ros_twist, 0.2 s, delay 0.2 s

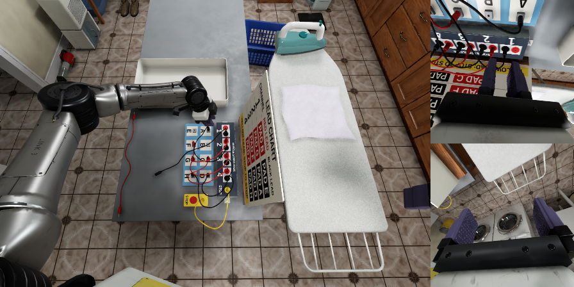R 356 -376 477, 0 0 -100, 0 -100 0, 94. L 555 146 165, -2 -30 -95, 99 15 -6, 21. Head 17 69. Camera 214 17 850, 35 11 -93, 30 -96 0

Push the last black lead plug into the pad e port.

right_twist: {linear: {x: 0.000, y: 0.000, z: 0.000}, angular: {x: 0.00, y: 0.00, z: 0.00}}
right_gripper: {position: 0.094}
left_twist: {linear: {x: -0.185, y: 0.116, z: -0.023}, angular: {x: 0.86, y: 0.39, z: 0.41}}
left_gripper: {position: 0.021}
head: {pan: 0.00, tilt: 0.00}
